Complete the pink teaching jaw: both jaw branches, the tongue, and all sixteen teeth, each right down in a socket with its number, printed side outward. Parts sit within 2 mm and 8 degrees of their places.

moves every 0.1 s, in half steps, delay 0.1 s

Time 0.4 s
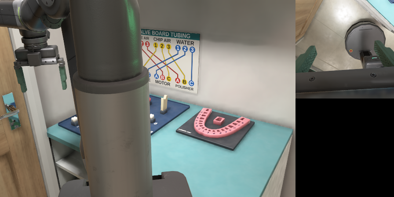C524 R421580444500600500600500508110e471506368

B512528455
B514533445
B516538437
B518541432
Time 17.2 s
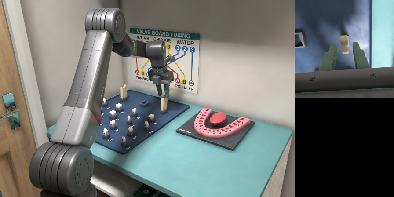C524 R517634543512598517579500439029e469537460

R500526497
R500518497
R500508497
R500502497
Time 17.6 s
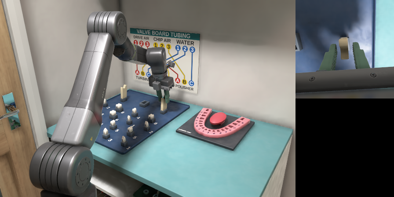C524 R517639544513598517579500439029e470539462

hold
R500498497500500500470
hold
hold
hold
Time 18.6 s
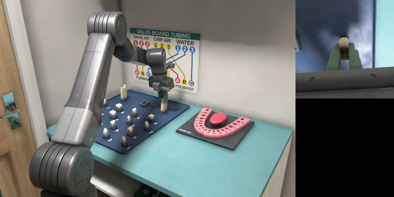C524 R517639543513598516579500439013e470539462

R501472498
R504464498
R520458493500498500500
R543454490500494500500
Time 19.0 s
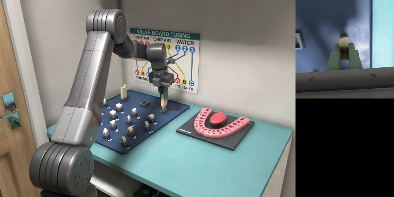C524 R518633543513598517579500439013e469537460

R569460485500492500500
R591468480500490500500
R603476478500490500500
R607480479500490500500
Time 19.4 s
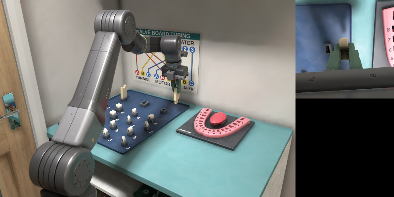C524 R535625540511598517583500445013e476537458

R606488478500488500500
R604496477501488498500
R591504480501490498500
R575512485500492500500
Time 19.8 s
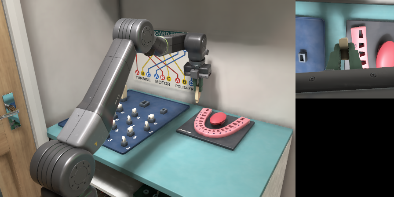C524 R558623535510598518588500452013e489544458

R546518490
R520518493501498498500
R505508496
hold
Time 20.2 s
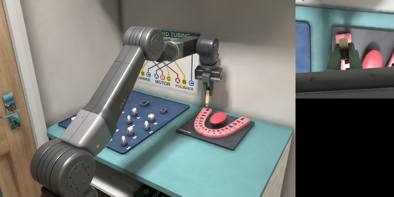C524 R567627534509598519589500455013e497550459

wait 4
R497498500
hold
hold
hold
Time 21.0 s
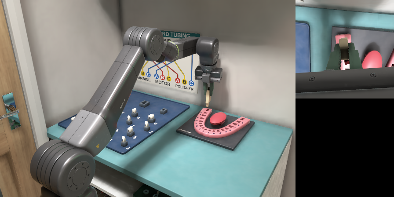C524 R567627534509598519589500455013e497551459

R497508498
R497520498
R498524499
R500522497
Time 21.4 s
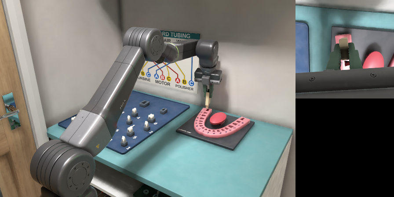C524 R567631534509598519589500455013e497551459

R500520497
R497520498
R498518499
R498514499
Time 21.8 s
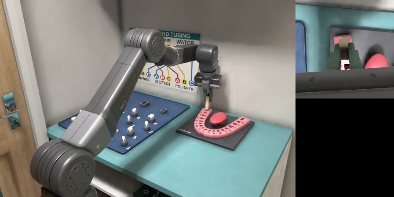C524 R567636534510598519589500455013e497553460

hold
hold
R498500499500500500510
R498500499500500500507
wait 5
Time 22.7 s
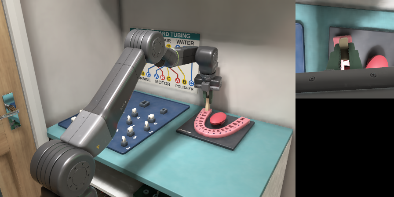C524 R567637534510598519589500455013e498553460

hold
R498496499
R498486499
R498476499
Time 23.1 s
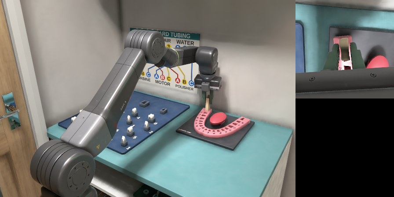C524 R567637534510598519589500455020e497553460

R498460499
R494446501
R473444509
R447452522500502500510
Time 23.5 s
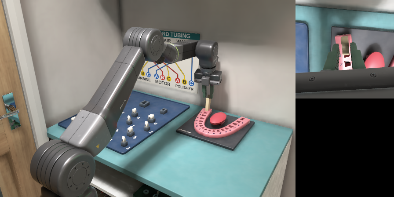C524 R566628534510598519589500455020e495549459

R419466539500504500500
R401476547500506500500
R391482550500506500500
R391486550500506500500
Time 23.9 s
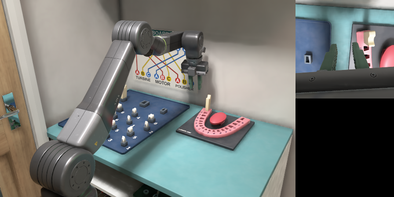C524 R547621543510598518588500452030e483544461

R391492550500506500500
R391496550500506500500
R391496550502506501500
R392498551502506501500
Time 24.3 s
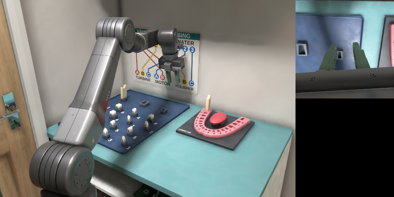C524 R523619555511598518585500448030e471543466

R392502551500506500500
R391504550500504500500
R391506550500504500500
R392508551502506501500
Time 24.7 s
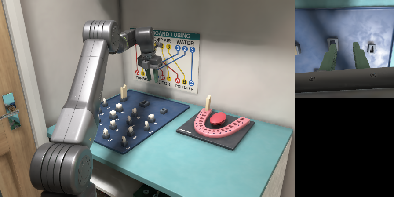C524 R501620566512598517583499445030e461546470

R394514549502506501500
R395516548500506500500
R406520543
R422526536502504501500
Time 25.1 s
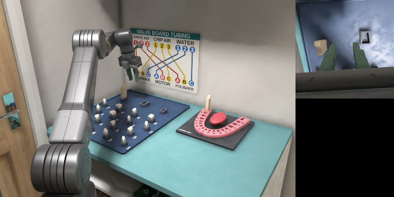C524 R477623577513598516580499441030e449555478

R450526522
R475522509
R492510501
hold
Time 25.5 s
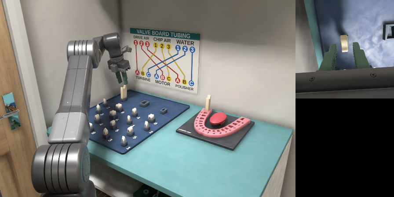C524 R465629583513598517579500439030e443564482

R500498497
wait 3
R502498497
R504498495
hold
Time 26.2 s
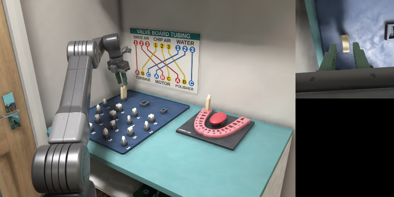C524 R465629583513598517579500439030e443564482

hold
hold
R500512497
R501526496
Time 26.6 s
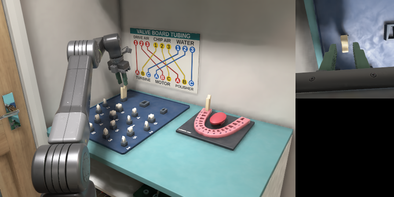C524 R465630583513598517579500439030e443563482

R502534497
R501532498
R500528497
R500518497500500500470
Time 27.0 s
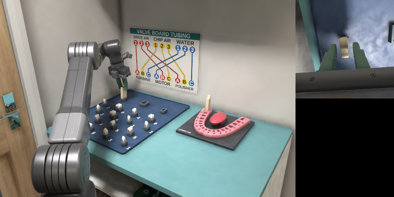C524 R465638583513598517579500439030e443565483

R500506497
hold
hold
hold
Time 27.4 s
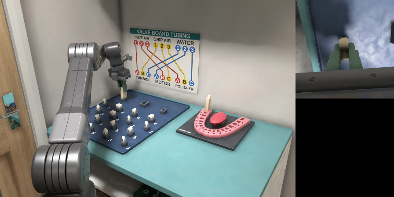C524 R465639583513598517579500439013e443566483

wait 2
R502490497
R502480497
R500470497
R504464495
